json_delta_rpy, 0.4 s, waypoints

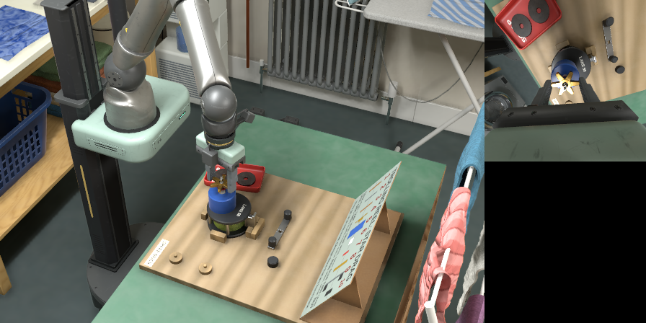R 463 -258 151, 0 0 -100, 96 -28 0, 54. Camera 992 -1269 1190, -32 69 -65, 91 42 -1

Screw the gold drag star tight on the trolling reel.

{"arm": {"position": {"x": 0.1, "y": 0.0, "z": 0.1}, "rotation": {"roll": 0.1, "pitch": 0.0, "yaw": -51.1}, "grip": 0.41}}
